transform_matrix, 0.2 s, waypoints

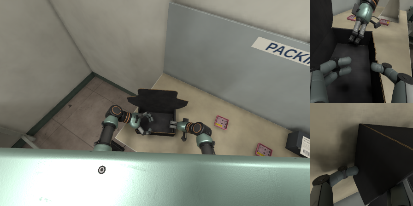R 396 -104 822, 42 49 -76, -18 87 46, 8, tips 0 -15 127, 12 11 131, -12 9 133. L 358 28 878, -5 -82 -57, -100 5 1, 40, tips 0 29 129, 12 -29 130, -12 -29 131. Base. Head 2 62. Camera 108 4 1630, 47 1 -88, 3 -100 0
right matrix: -0.889 -0.184 0.420 0.396 0.051 0.870 0.490 -0.104 -0.455 0.457 -0.764 0.822; gripper: 0.008; thumb: 0.000 -0.015 0.127; index: 0.012 0.011 0.131; middle: -0.012 0.009 0.133
left matrix: -0.017 -0.999 -0.050 0.358 -0.571 0.051 -0.820 0.028 0.821 0.014 -0.571 0.878; gripper: 0.040; thumb: 0.000 0.029 0.129; index: 0.012 -0.029 0.130; middle: -0.012 -0.029 0.131
base: 0.000 0.000 0.000
head: 0.032 1.084

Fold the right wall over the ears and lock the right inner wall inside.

right matrix: -0.837 -0.247 0.489 0.401 0.042 0.861 0.506 -0.105 -0.546 0.444 -0.710 0.814; gripper: 0.000; thumb: 0.000 0.002 0.119; index: 0.012 -0.007 0.121; middle: -0.012 -0.008 0.120
left matrix: -0.030 -0.999 -0.045 0.358 -0.574 0.053 -0.817 0.029 0.818 0.001 -0.575 0.870; gripper: 0.043; thumb: 0.000 0.032 0.131; middle: -0.012 -0.030 0.130
